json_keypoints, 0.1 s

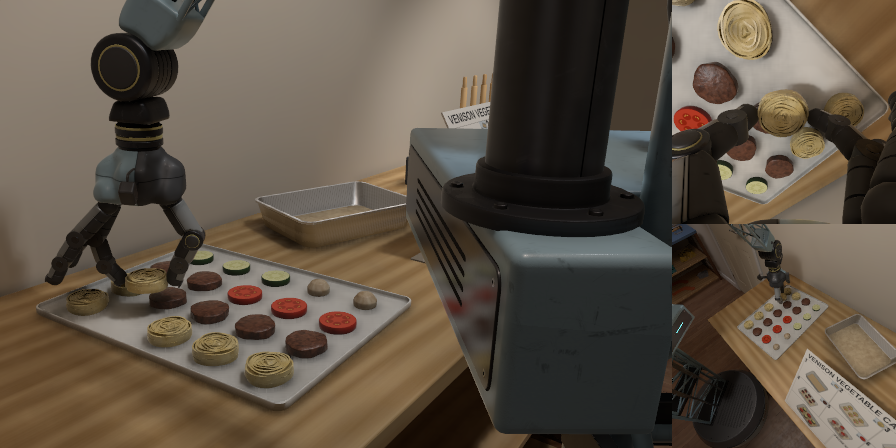R 468 551 67, 1 3 -100, -5 100 3, 52, tips 0 -40 176, 30 112 167, 0 36 178, -30 112 167. Camera -340 304 398, 95 -2 -31, -2 -100 2
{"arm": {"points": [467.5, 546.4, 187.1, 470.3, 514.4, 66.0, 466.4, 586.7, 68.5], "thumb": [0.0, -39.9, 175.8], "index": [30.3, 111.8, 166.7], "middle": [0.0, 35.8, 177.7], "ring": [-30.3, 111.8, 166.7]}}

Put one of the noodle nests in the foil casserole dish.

{"arm": {"points": [518.2, 515.4, 197.0, 523.4, 489.9, 76.3, 513.3, 546.9, 77.8], "thumb": [0.0, -38.0, 175.6], "index": [30.3, 111.8, 166.6], "middle": [0.0, 32.2, 177.4], "ring": [-30.3, 111.8, 166.6]}}
